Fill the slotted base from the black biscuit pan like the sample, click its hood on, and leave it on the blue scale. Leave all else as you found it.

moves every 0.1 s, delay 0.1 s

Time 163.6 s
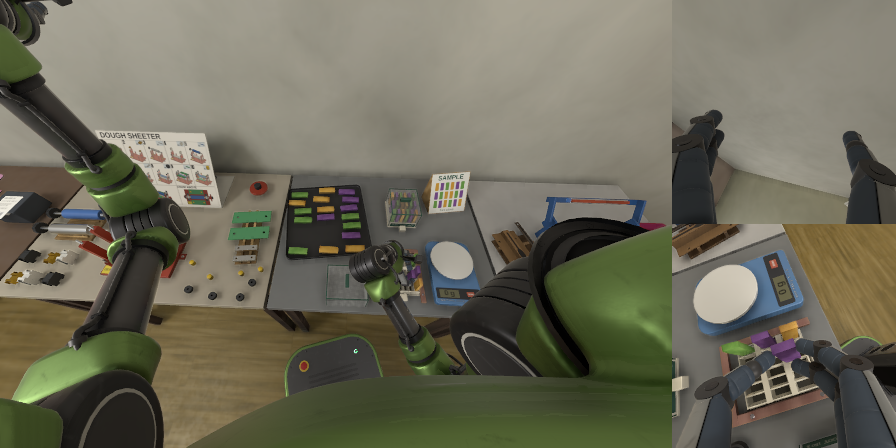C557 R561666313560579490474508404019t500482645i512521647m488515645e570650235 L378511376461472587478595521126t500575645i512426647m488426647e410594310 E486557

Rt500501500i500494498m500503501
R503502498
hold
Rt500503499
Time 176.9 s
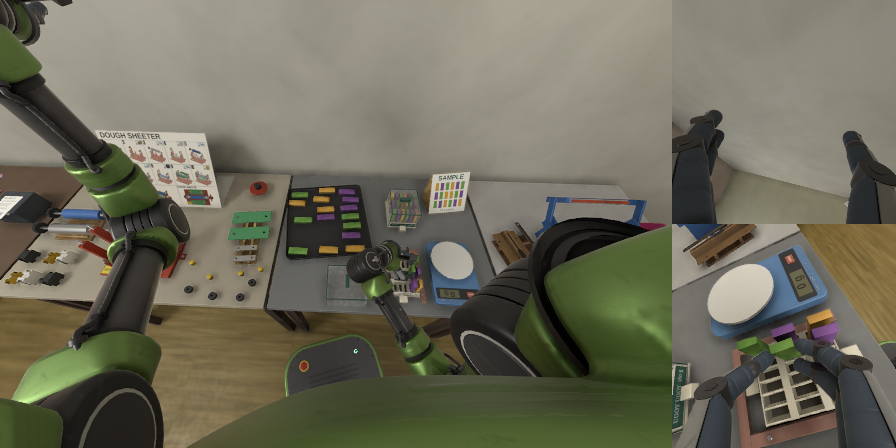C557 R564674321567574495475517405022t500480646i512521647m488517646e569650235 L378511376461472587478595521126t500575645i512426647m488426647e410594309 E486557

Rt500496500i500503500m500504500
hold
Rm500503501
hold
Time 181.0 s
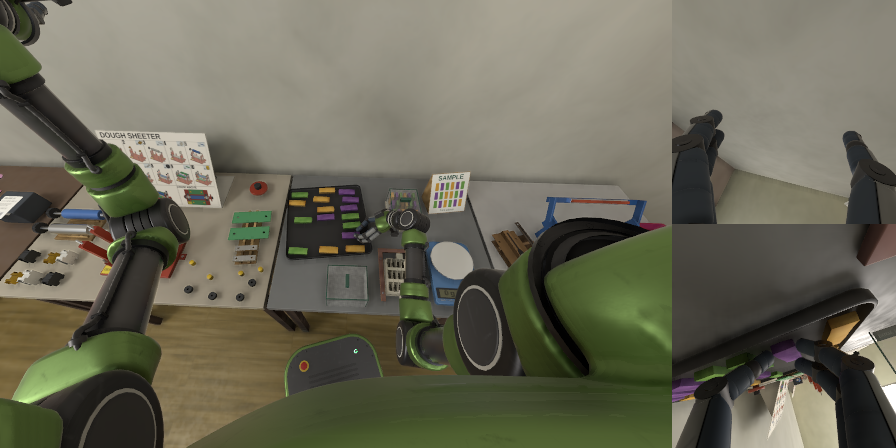C557 R525687362426567495487479403022t500481645i512521647m488519646e555654262 L378511376461472587478595521126t500575645i512426647m488426647e410594309 E486557

Rt500505499i500492498m500497500
Rm500498500
R500499499
R500495499
R500489498500500496500
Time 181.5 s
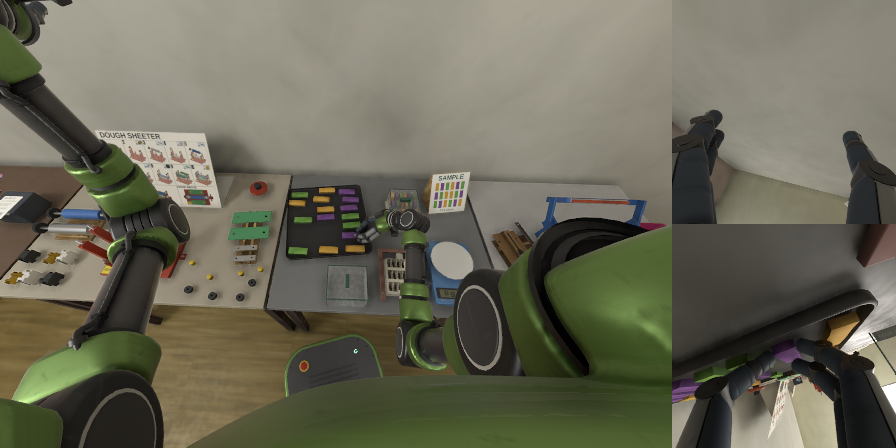C557 R525687362426567495487479403019t500482645i512521647m488515645e555654262 L378511376461472587478595521126t500575645i512426647m488426647e410594309 E486557

R502482497500500490500t500504499
R505478494499500482500t500502500i500494499m500502501
R509475489499500475500t500501500i500495499
R515474484499500470500t500502499i500494498
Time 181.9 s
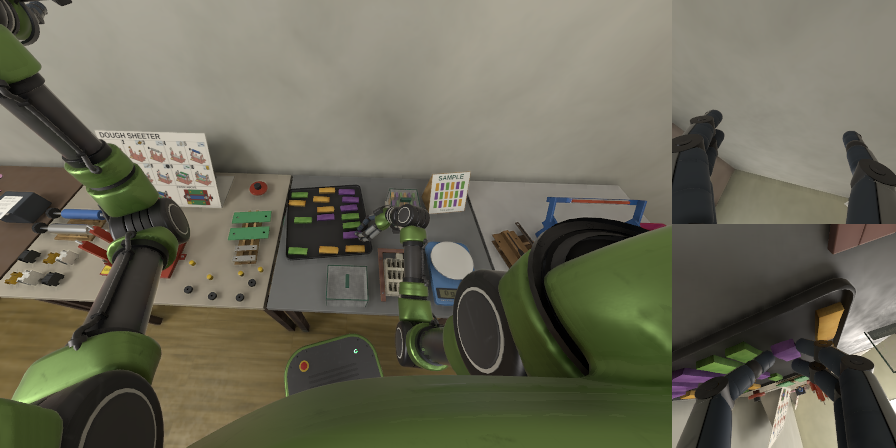C557 R525686359435576495484480403020t500481645i512521647m488516645e552658260 L376514375461472588478595521126t500575645i512426647m488426647e408598308 E486557

R521473478498500466500t500504499
R527474473498500464500t500505499i500494498m500499500
R531475469498500462500t500506498i500493498m500498499
R535477466498500462500t500506498
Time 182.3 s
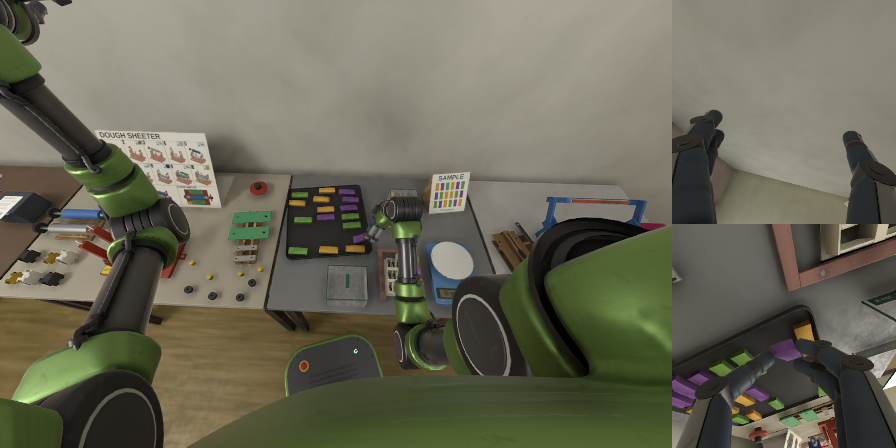C557 R532678352468595494477486404020t500481645i512521647m488516646e551658260 L376514375461472588478595521126t500575645i512426647m488426647e408598308 E486557

R537479464498500462500i500492498m500498499
R538482464498500462500t500506498i500491497
R538486465498500462500
R536490468497500462500
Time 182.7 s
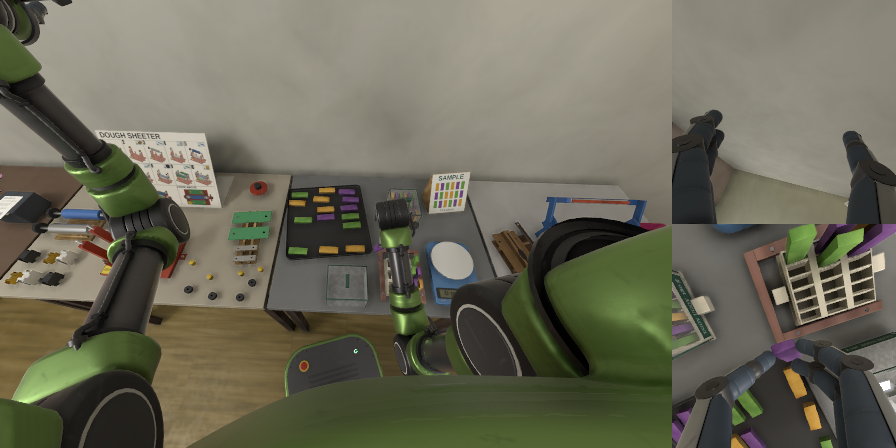C557 R545671341511599493472496404018t500482645i512521647m488514645e551658256 L376514375461472588478595521126t500575645i512426647m488426647e408598308 E486557

R533495472497500463500
R529498477498500466500
R524501483498500470500t500504499i500492498
R518503488499500476500m500501501
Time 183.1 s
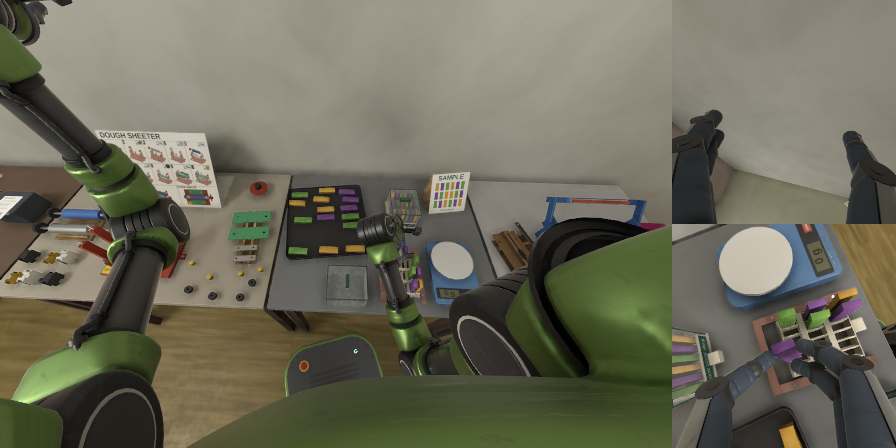C557 R559665334550586491473505404018t500482645i512521647m488514645e557654250 L378511376461472587478595521126t500575645i512426647m488426647e410594309 E486557

R514505492499500482500t500502500i500494498m500503501
R509505495499500489500
R506504497499500494500
Ri500495499
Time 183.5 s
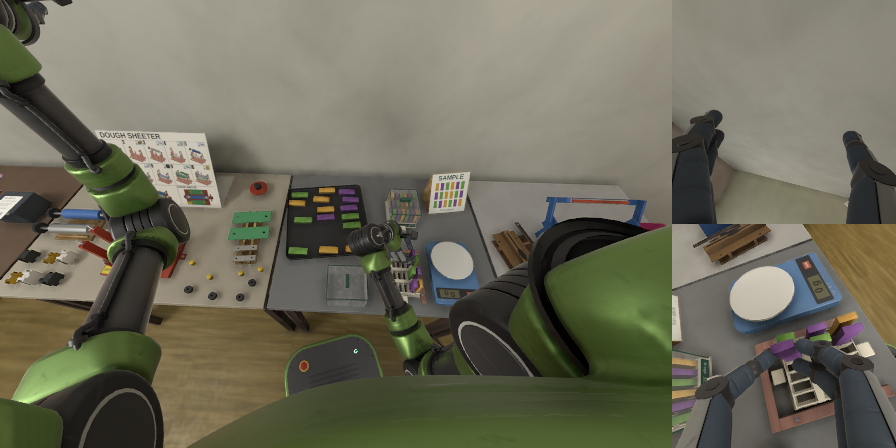C557 R564667332566575490474509404021t500481646i512520646m488516646e559653247 L378511376461472587478595521126t500575645i512426647m488426647e410594309 E486557

hold
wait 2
R500500500
R500500501
R500502501
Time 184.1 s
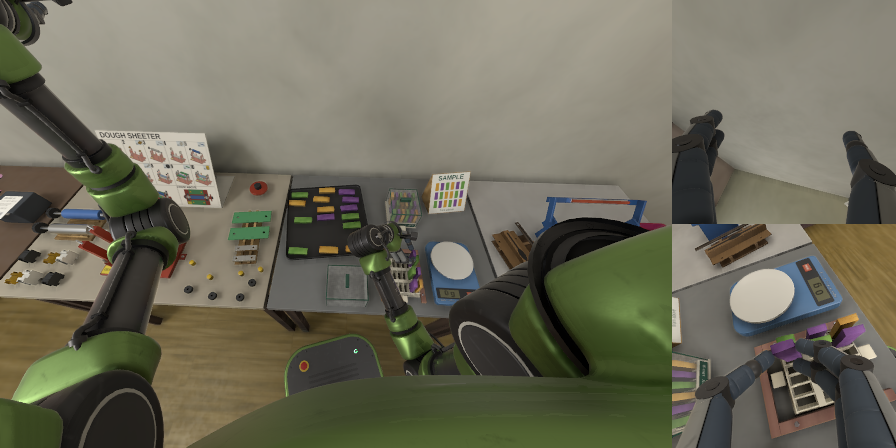C557 R564667332567574489475509404021t500481646i512521647m488517646e559653247 L378511376461472587478595521126t500575645i512426647m488426647e410594309 E486557

R501504501501500500500
R501505500
R501506499
R500506497502500500500
